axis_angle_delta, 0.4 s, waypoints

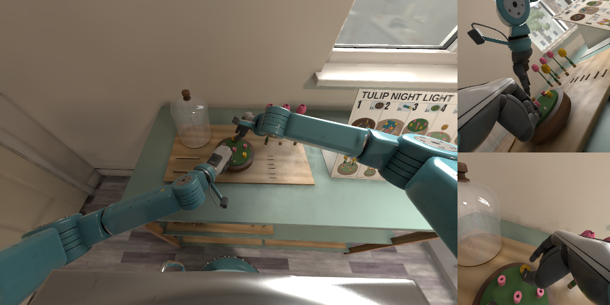R 569 -21 87, 5 46 -89, 99 -15 -2, 12, tips 16 27 123, 16 64 124, 6 44 74. L 477 7 54, 50 -24 -84, -76 35 -55, 0, tips 21 -44 80, 18 -43 122, 6 -43 74. Base. Camera 142 2 548, 59 1 -80, 2 -100 0

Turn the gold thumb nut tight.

right position: 0.0 -0.2 -0.4; rotation: 0.90 -0.14 0.40 7.0; gripper: 2.0; thumb: 0.0 -0.5 0.2; index: -0.1 0.7 0.2; middle: 0.0 0.0 0.1
left position: 0.0 0.2 -1.6; rotation: 0.63 0.74 0.24 2.1; thumb: 0.0 0.0 0.0; index: 0.2 1.0 -0.5; middle: 0.1 0.0 0.1
base: 0.0 0.1 0.0
